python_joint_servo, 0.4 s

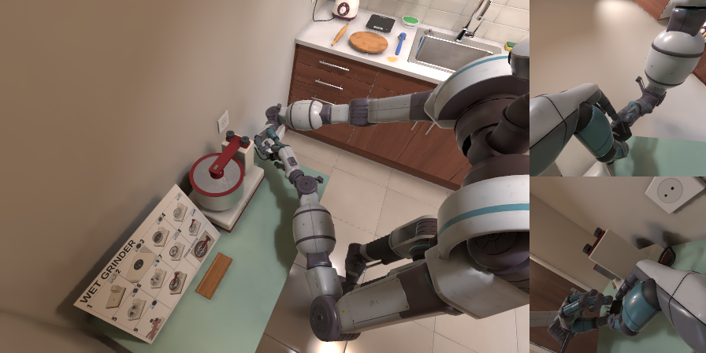R joints 43 35 -38 45 136 -97 -23, 589 -276 105, -68 74 -2, 74 68 -3, 21, tips 22 29 153, 23 84 155, 8 56 78. L joints 32 16 -68 100 -50 -29 69, 564 -253 110, 63 -41 -66, -45 49 -74, 32, tips 21 -22 153, 21 -94 155, 9 -54 92. Torso joints 552. Base. Camera 384 512 1030, 16 -56 -81, -94 -34 4
right.servo_j([0.755, 0.614, -0.663, 0.790, 2.372, -1.695, -0.405])
right.gripper.move(0.021)
right.move_thumb(0.022, 0.029, 0.153)
right.move_index(0.023, 0.084, 0.155)
right.move_middle(0.008, 0.056, 0.078)
left.servo_j([0.559, 0.285, -1.179, 1.744, -0.868, -0.514, 1.201])
left.gripper.move(0.032)
left.move_thumb(0.021, -0.022, 0.153)
left.move_index(0.021, -0.094, 0.155)
left.move_middle(0.009, -0.054, 0.092)
torso.move(0.552)
base.move(0.000, 0.000, 0.000)

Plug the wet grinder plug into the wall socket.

right.servo_j([0.741, 0.637, -0.676, 0.829, 2.411, -1.658, -0.371])
right.gripper.move(0.005)
right.move_thumb(0.024, 0.043, 0.150)
right.move_index(0.026, 0.068, 0.151)
left.servo_j([0.491, 0.363, -1.145, 1.936, -0.844, -0.650, 1.202])
left.gripper.move(0.033)
left.move_thumb(0.021, -0.021, 0.153)
